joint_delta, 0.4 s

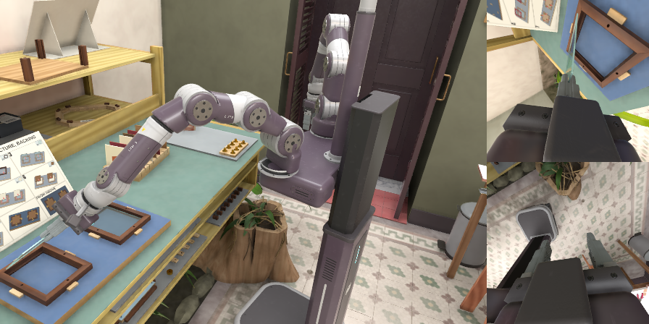R joints 53 0 34 121 0 25 -52, 224 -401 172, 0 -1 -100, -1 -100 1, 71. L joints 66 53 11 71 -79 -15 -46, 381 768 170, 53 54 -65, -68 -18 -71, 2. Torso joints 789. Base. Camera -408 1107 786, 49 -74 -46, -82 -57 6

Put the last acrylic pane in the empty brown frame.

L499494507501510500491498
